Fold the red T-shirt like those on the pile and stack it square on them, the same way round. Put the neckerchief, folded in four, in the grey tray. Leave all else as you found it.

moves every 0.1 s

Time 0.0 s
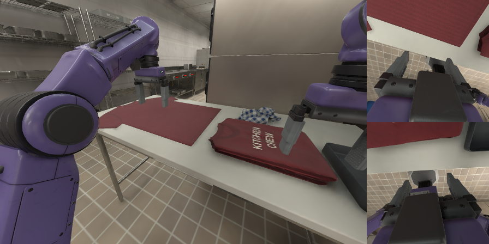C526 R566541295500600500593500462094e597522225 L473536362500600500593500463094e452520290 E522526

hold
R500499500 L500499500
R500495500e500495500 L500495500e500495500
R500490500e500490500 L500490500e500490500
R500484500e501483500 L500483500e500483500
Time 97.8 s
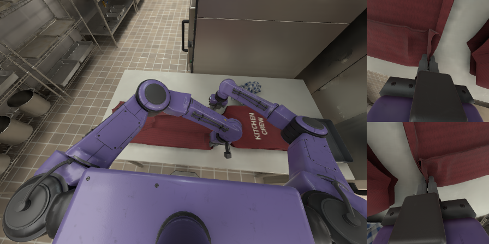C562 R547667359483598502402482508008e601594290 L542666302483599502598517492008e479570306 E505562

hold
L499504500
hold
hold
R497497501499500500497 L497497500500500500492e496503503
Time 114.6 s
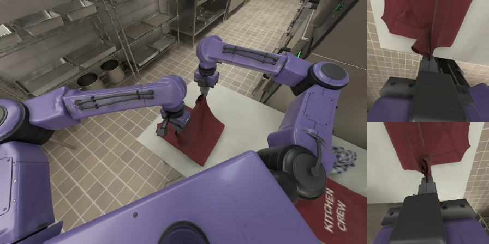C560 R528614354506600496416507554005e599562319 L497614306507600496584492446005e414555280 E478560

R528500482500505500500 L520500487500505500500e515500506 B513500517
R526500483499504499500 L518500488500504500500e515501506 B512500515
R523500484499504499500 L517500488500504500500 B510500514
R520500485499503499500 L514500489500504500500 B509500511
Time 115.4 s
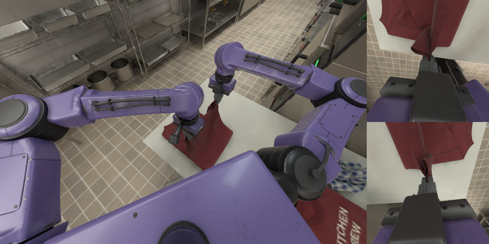C560 R543614344505600495421507561005e613565306 L508614299506600495579492439005e423555282 E478560

R507500496 L505500498500502500500
R506499497500502500500
R504499498 L503500499
hold
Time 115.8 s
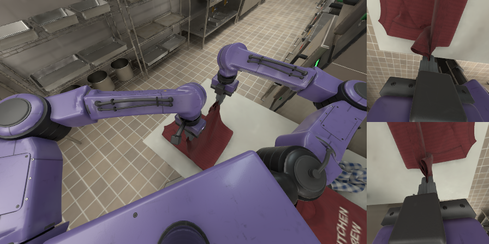C560 R545614343505600495423507563005e614565304 L509614298506600495578492437005e424555283 E478560

hold
hold
hold
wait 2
E496503
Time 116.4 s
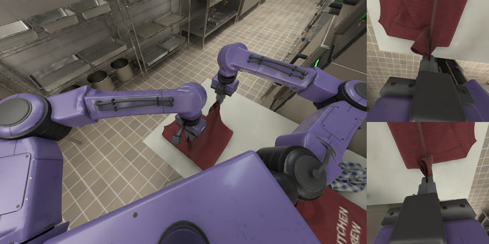C560 R545614343505600495423507563005e615565304 L509614298506600495578492438005e424555283 E478560

E489508
E486510
hold
hold
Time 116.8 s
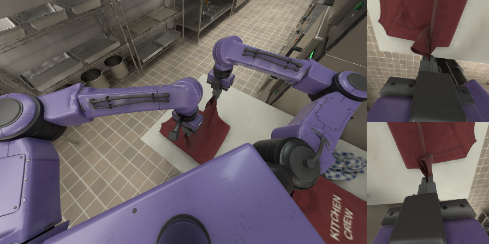C562 R541614345506600495420507560005e612565309 L507614299506600495580492441005e422554280 E476561

hold
hold
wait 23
R495502503499500498500 L495502503499500498500
R489505506498500496500 L490505506498500497500
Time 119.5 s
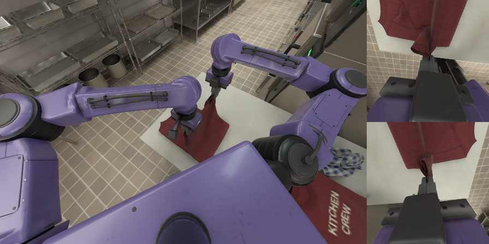C562 R539614346506600495420507559005e610565311 L506614300506600495581492442005e421554279 E475562

R482509511496500494500 L482509511496500494500
R477513514495499493500 L477513514495500493500
R475515515494499492500 L474515516494500492500e473526492
R476516516494499492500 L475517516494500492500e476528492
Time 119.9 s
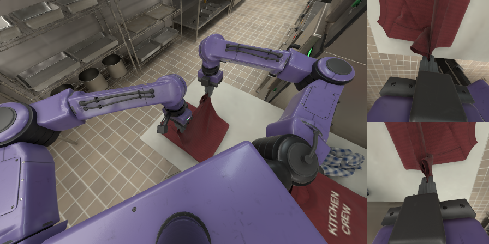C562 R533617350512599491420516558005e601562320 L500617303513599491580484442005e414560277 E475562

R477518515495500492500 L477518515494500492500e479529492
R478519515495500493500 L478519515495500493500e482525492
R478521515496500493500 L479520515495500493500e484525491
R479522515496500493500 L479522515495500493500e486524491
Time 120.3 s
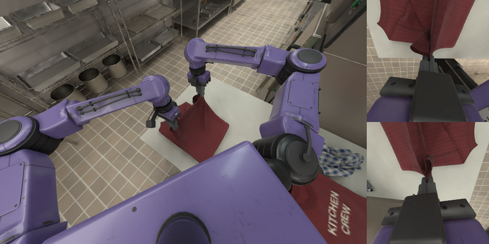C562 R525624356523596483422528556005e587562329 L491624309522596483578472444005e407570275 E475562

R480523514496500494500 L480523514496500493500e489524492
R481524513496500494500 L480525514496500494500e492522493
R483526512496500495500 L482526512496500495500e494522493
R484527512497500495500 L484527512496500495500e497523494
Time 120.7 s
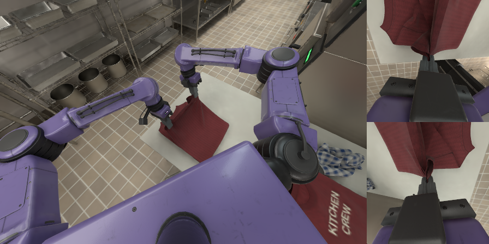C562 R518632360530593478425537554005e574564334 L484633314530593478575463445005e404578272 E475562

R485529511497500495500 L485528510497500495500
R486530510497500496500 L487530510497500496500
R487531508497500496500 L488531508497499496500
R489531507498500497500e473522502 L489532508498499496500
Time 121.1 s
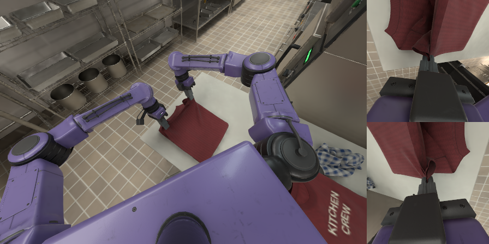C562 R513643364535590474427543553005e562570336 L479643318535590474573457447005e404585270 E475562

R492530505499500497500 L492530506498500497500
R494528504499499498500 L493528505499500498500
R496523503 L496523503e504513498
R498518502 L498518501e503513497
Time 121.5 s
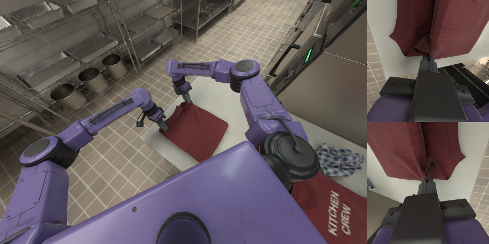C562 R510653366538588473428547552005e555577336 L477653320537589473572454448005e405590270 E475562

R499510501500500500500 L499510500500500499500
hold
hold
hold
hold
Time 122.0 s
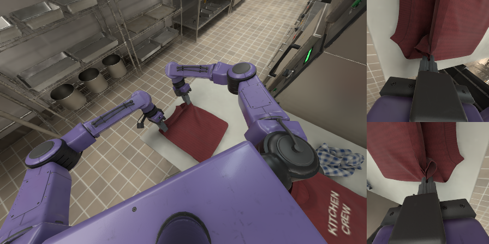C562 R510655366538589473428546552005e554578336 L476656320538588473572453448005e405593269 E475562

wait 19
R499502500 L500502500
R499505500500500499500 L500505500
R499507500 L499507500
R499507500 L499507500
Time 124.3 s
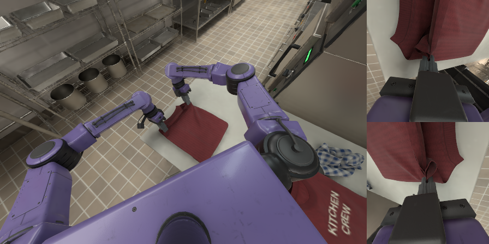C562 R510656366538588473428547552005e553579336 L476656320538588473572453448005e406593269 E475562

hold
R500502500
hold
L500500500499500500500
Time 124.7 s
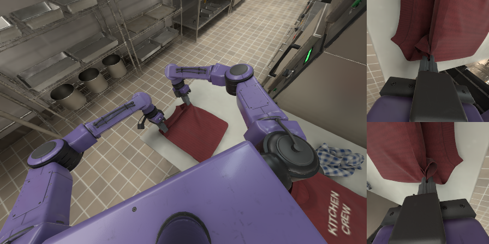C562 R510658366538588473428547552005e552579335 L476658320538588473572453448005e406594269 E475562

hold
hold
hold
R500500500500500500528 L500500499500500500528
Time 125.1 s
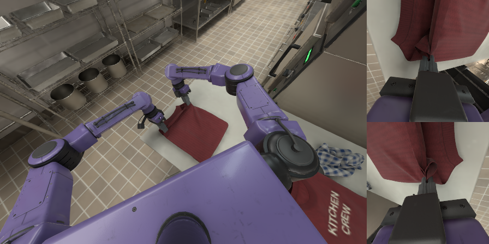C562 R510658366538588473428547552006e552579335 L476658320538588472572453449008e406593269 E475562

hold
hold
hold
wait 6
R499500500501500502500 L499500501502500502500
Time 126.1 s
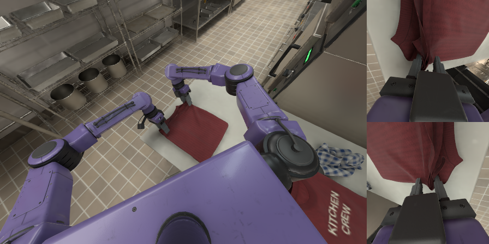C562 R510658366538588473428547552033e552580335 L476658320538588472572453449033e406593269 E475562

R498501500503501504500 L499500501504500504500
R497501502505501507500 L497501502506500507500
R496501503506500509500 L496502503507500509500
R495501504507500510500 L494502504507500510500
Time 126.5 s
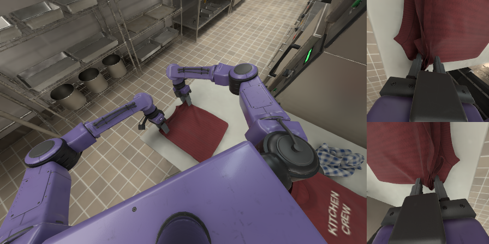C562 R509658367532592477426540554033e557579336 L475658320532592477575461446033e406592269 E475562

R494502504507500511500 L494502505508500510500
R492503505507500511500 L492502506507500510500e500495502
R491503507507500510500 L490502507507500510500
R486503510507500509500 L486502510507500509500
